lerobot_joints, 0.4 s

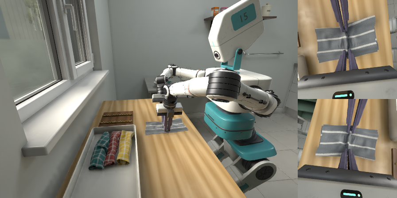R joints 96 49 -95 117 -75 62 -26, 400 -70 18, 0 47 -88, 100 1 1, 4. L joints 116 27 -115 111 -67 57 -16, 401 28 17, 0 -26 -97, -100 -2 0, 9. Torso joints 212. Base. Camera 561 803 485, -7 -94 -34, -100 8 -1
{"right_j1.pos": 95.9, "right_j2.pos": 48.7, "right_j3.pos": -95.2, "right_j4.pos": 116.5, "right_j5.pos": -75.0, "right_j6.pos": 61.9, "right_j7.pos": -26.4, "right_grip.pos": 3, "left_j1.pos": 116.4, "left_j2.pos": 27.3, "left_j3.pos": -114.8, "left_j4.pos": 110.5, "left_j5.pos": -67.0, "left_j6.pos": 56.9, "left_j7.pos": -15.9, "left_grip.pos": 7, "t1.pos": 212.3, "forward.pos": 0.0, "left.pos": 0.0, "turn_left.pos": 0.0}

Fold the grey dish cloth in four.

{"right_j1.pos": 96.4, "right_j2.pos": 48.7, "right_j3.pos": -94.7, "right_j4.pos": 116.5, "right_j5.pos": -74.3, "right_j6.pos": 62.8, "right_j7.pos": -26.3, "right_grip.pos": 1, "left_j1.pos": 116.9, "left_j2.pos": 27.6, "left_j3.pos": -114.3, "left_j4.pos": 110.6, "left_j5.pos": -66.4, "left_j6.pos": 57.8, "left_j7.pos": -16.1, "left_grip.pos": 4, "t1.pos": 212.1, "forward.pos": 0.0, "left.pos": 0.0, "turn_left.pos": 0.0}
